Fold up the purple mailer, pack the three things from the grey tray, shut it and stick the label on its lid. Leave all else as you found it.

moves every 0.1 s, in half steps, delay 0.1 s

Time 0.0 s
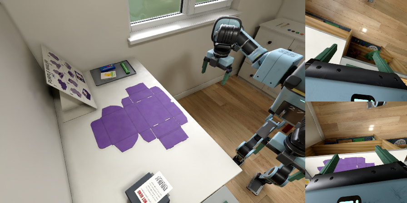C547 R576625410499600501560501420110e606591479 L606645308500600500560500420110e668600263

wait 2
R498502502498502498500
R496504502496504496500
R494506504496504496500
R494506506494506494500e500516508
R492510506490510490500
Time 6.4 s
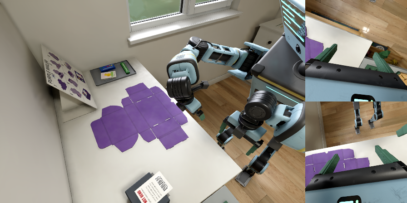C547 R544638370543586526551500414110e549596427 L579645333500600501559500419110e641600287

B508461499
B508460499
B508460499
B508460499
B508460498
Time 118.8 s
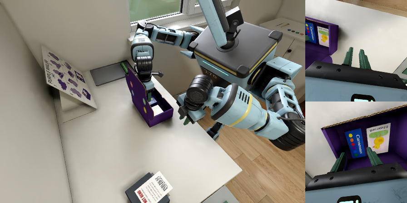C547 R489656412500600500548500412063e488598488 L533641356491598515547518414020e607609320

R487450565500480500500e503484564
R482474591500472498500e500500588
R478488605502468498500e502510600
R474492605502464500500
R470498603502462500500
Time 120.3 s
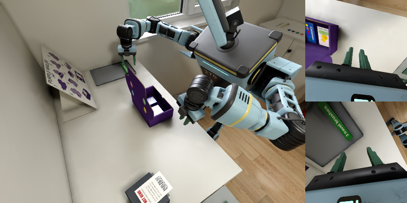C547 R457651487500600500599500513063e501612547 L533641356491598515547518414020e607610320

R445514584502448500500
R457522568502458502500
R470528547500472502500
R485532525500484500500
R494528506
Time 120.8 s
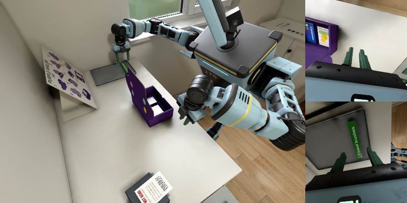C547 R447657503500600499590500543063e504615551 L533641356491598515547518414020e607610320

R498518498
hold
hold
hold
R504516504500504502487
R506534506500506502500
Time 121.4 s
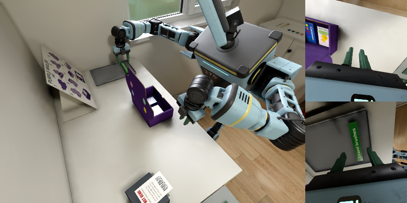C547 R447660503500600500590500544063e505616552 L533641356491598515547518414020e607610320

R504546506
R502546504500502500500
R502540502
R500530502
R500516500e500494500 Le500500498
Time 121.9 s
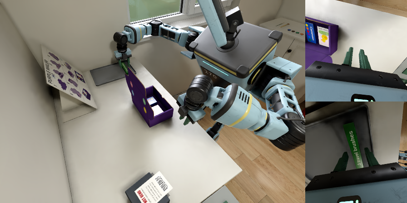C547 R448671504499600500591501541050e506619554 L533641356491598515547518414020e607610320

R500506500
R500500498500500500500
hold
R500498500500500500471
hold
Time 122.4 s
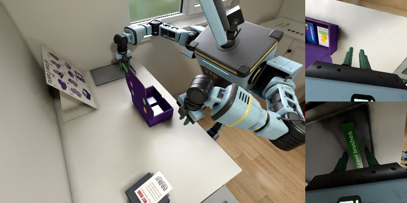C547 R448673504500600500591500541050e506618553 L533642356491598515547518414020e607610320

hold
hold
hold
hold
R500480500
R500454498
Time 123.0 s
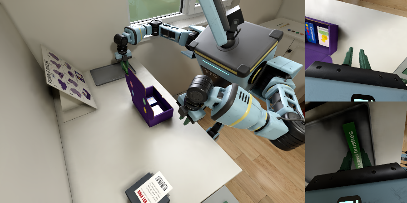C547 R448672504500600500591500541026e506617554 L533641356491598515547518414020e607610320

R504424492500502500500
R511410480500504500500
R530428451500510500500
R547456422500516500500e483478475
R554476408500518500500e479474469
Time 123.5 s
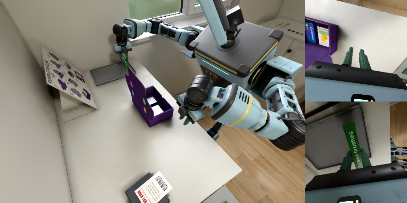C547 R451655499499600500593501538026e505614552 L533641356491598515547518414020e607610320

R556482406500518500500 Le500494500
R558486404500518498500
R560486401498518498500
R560486401498520498500
R558486404498520500500
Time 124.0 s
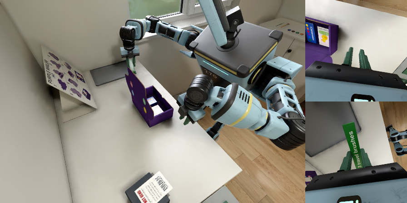C547 R468649471499600501598500520026e496606538 L533641356491598515547518414020e607609320

R556488404498518500500e473468429
R556492402500516500500e475466423
R552494400500514500500e477470417
R548498396498512500500e480472411
R544504394498510500500e484476405
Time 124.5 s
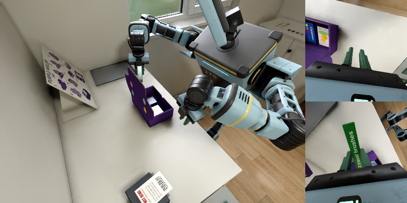C547 R482646444499600501600501504026e490598516 L533641356491598515547518414020e607609320

R542508396498510500500e490480400
R540510394498508500500e496484396
R540512394498506500500e502488396
R536510400498506500500
R532510413500506500500
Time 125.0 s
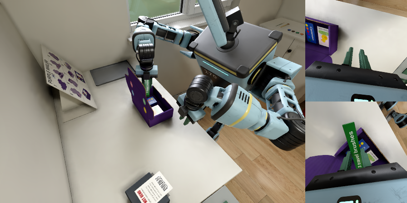C547 R492648418499600501600501497026e489594494 L533642356491598515547518414020e607609320

R523508437
R514506459498502500500
R505500482
R502500496
hold
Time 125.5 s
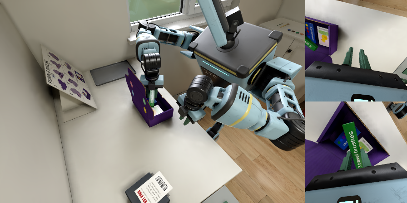C547 R498650403499600500600501494026e491595478 L533641356491598515547518414020e607609320

hold
R498512500
R496530498
R498556498e494522496
R500570500e494524496
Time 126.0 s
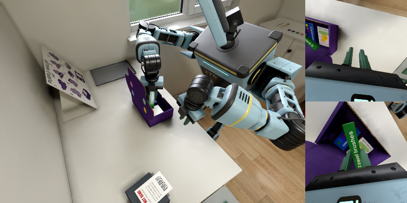C547 R497654403499600500600501494026e490598478 L533641356491598515547518414020e607609320

R500564502
R500548502
R500534500
R500524500
R500512500
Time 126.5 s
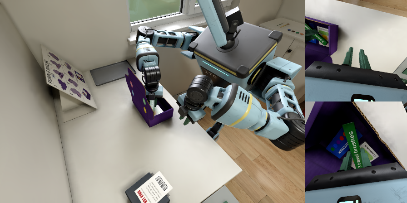C547 R497668403499600500600501493027e489603477 L533641356491598515547518414020e607609320

R500508500
hold
hold
R500506500500498498510
R500506500500498498509
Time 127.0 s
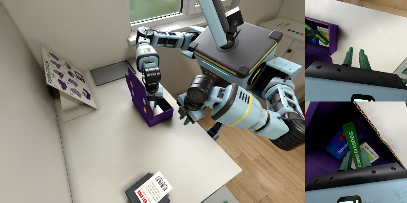C547 R497668403499600500600501493027e489603477 L533641356491598515547518414020e607609320

hold
hold
hold
hold
R500478500 L498498502506490496526
R500454500 L498496506514478491500
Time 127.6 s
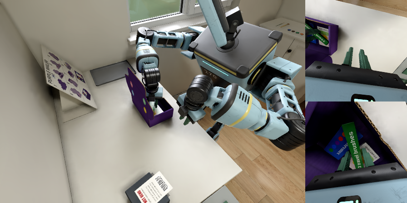C547 R497669403500600500600500494036e489603477 L533641356491598516548518414020e606609320

R498424500e508462506 L498494510522462489500
R498406508498500500500e511450516 L497494514529450487500
R493416532492492496500 L497492514533444485500
R487442563486484493500 L495490516535442483500e512508494
R477462585480480491500 L493488518533442483500
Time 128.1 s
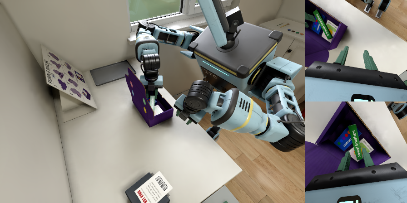C547 R497650405501600497600499497036e490595483 L532640359493594534577526442046e607611319

R476470595474476491500 L491490516533442483500
R476478599472474489500 L493490514535444483500
R474478595467474487500 L491488512535444485500
R468480587457470486500e532552641 L491490512535442485500
R463480576445468484500e544556634 L491490512533442483500e535510487
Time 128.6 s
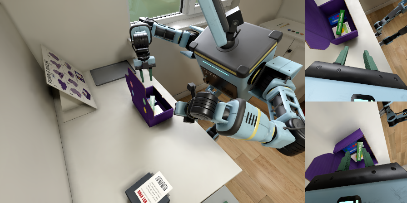C547 R491642430512596473598493520036e489603520 L530637363483581556598521499046e612615317

R462482560441472486500e546552608 L490488510531448485500e536506489
R464486548445476488500 L490490508527456487500e532502491
R473490533458480492500 L494496504520468489500e524506493
R483492519474488495500 L496496502512480494500
R494496508488494496500 L498498502506490498500
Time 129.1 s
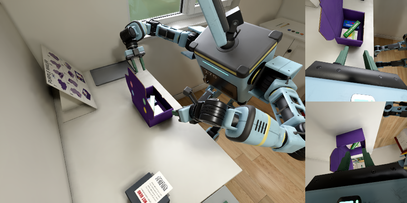C547 R482638446533571437589499545036e500615545 L527634365466568565589502545046e620616314

R498500502 L500498500
hold
hold
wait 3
L502500502
hold
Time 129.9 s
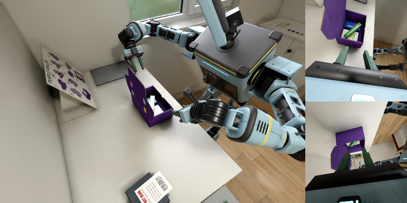C547 R481637447535567435588500548036e500616546 L527634366464567565587500549046e621617314

L500500500
hold
hold
R486500493500500500510 L484500491502500502480
R467502483498500498500 L465500477506500502500
R443506468494500496500 L438500460508500504500
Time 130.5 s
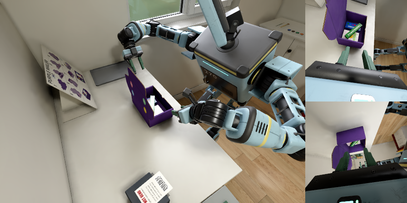C547 R479637446535567434588500548046e500616545 L525634364463566566587500548032e620617314

R422508457492500496500 L420498453510500506500
R412508454492500496500e459498426 L414498459512500506500
R412508454492500494500e465498423 L419498475510500506500
R420508453492502496500e465500417 L432498513
R434508453494502496500 L446502550502498502500
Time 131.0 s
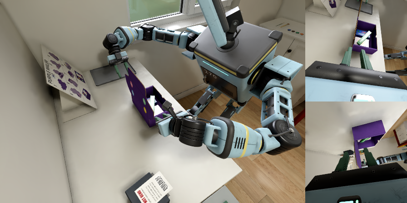C547 R455639434539560430588500548046e489617524 L503633357461558572588499548026e600620322

R468506449 L453500572
R502508446498500500500 L457502576
R516506455 L459502574e463490528
R515504471 L461502568
R508502488 L470500551
